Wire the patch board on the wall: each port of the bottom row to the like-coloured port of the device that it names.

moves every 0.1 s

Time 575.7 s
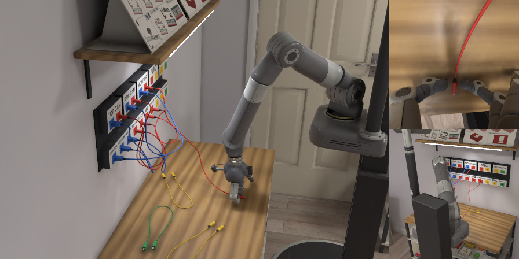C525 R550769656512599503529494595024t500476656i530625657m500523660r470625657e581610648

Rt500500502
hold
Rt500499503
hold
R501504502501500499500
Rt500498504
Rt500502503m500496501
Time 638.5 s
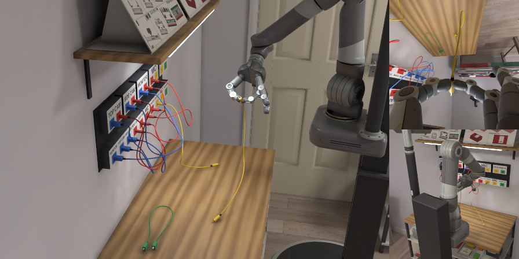C525 R550666672467563430589495454002t500482657i530594676m500508659r470603673e648565695

R507470529477520479500
R506471528478518478500m500472479
R502477527479515479500
R497485526481513481500e450504472
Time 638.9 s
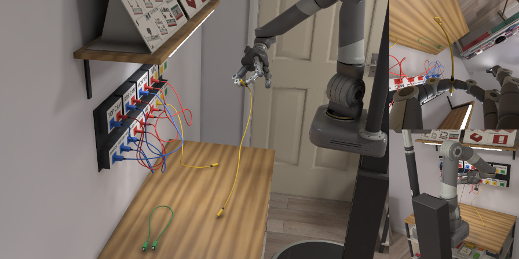C525 R553654685464549421564451441002t500482657i530594676m500508660r470603673e645565693

R490494523484510484500e436510470
R484502520487507487500e433516478
R480510520489505489500e436520492
R476516520490504491500e441523504
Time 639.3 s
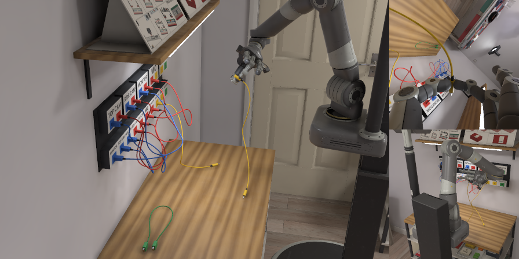C525 R547653694463540416544428446002t500482657i530594676m500508660r470603673e620570685

R472521521491504492500
R467525522492504491500
R462529525491505491500
R460531526491505490500
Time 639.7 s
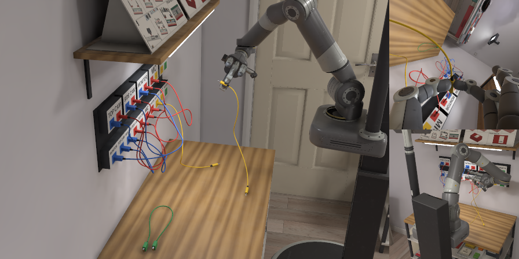C525 R533663704463534413530416455002t500482657i530594676m500508660r470603673e598582694

R459532527491505490500
R459531526491505490500
R459531526491505490500
R459530526491505490500
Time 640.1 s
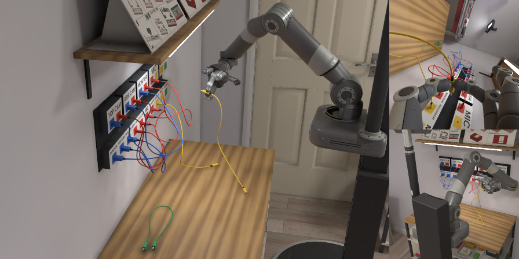C525 R515677716463527411513407466002t500482657i530594676m500508660r470603673e583599711

R459528525492504491500
R461524521493503493500
R463518517495503494500
R467512513497503496500e488530513
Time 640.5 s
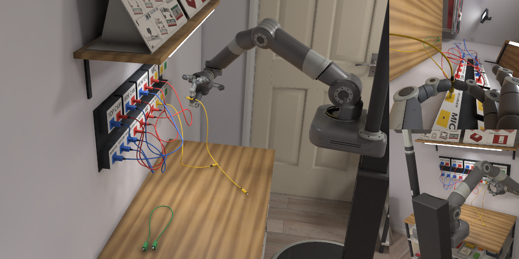C525 R498687726462521410500403477002t500482657i530594676m500508660r470603673e576616726

R471507508499502498500
R477504504
R483501502
R489499501
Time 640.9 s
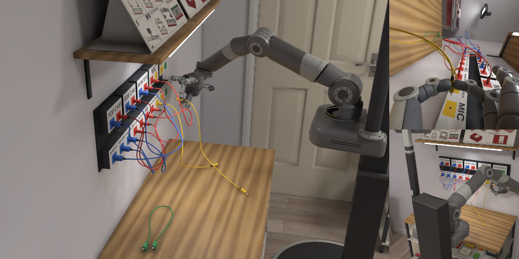C525 R488689729462520410498402479002t500482657i530594676m500508660r470603673e573625729

R494500500
R497500500500501500500
hold
hold
